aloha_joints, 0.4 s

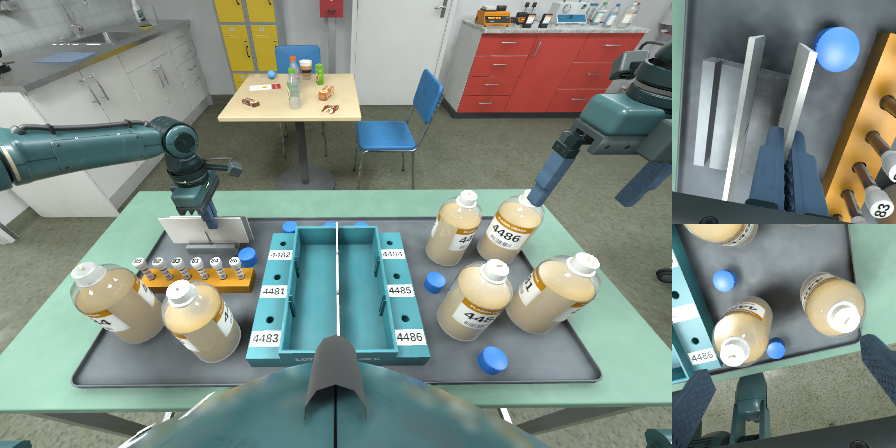R joints 102 69 -77 112 -76 111 -134, 382 -329 314, 0 0 -100, -1 -100 0, 110. L joints 96 43 -112 78 99 -74 -56, 542 284 108, 0 0 -100, -100 -1 0, 3. Torso joints 422. Base. Head 0 45. Camera 111 0 533, 71 0 -71, 0 -100 0
[1.684, 0.747, -1.957, 1.365, 1.720, -1.284, -0.981, 0.03, 1.788, 1.211, -1.339, 1.948, -1.327, 1.944, -2.344, 1.00, 0.422, 0.000, 0.000, 0.000, -0.001, 0.785]

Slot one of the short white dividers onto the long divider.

[1.783, 0.664, -1.930, 1.490, 1.771, -1.357, -0.787, 0.00, 1.790, 1.210, -1.338, 1.946, -1.326, 1.947, -2.344, 1.00, 0.421, 0.000, 0.000, 0.000, -0.001, 0.785]
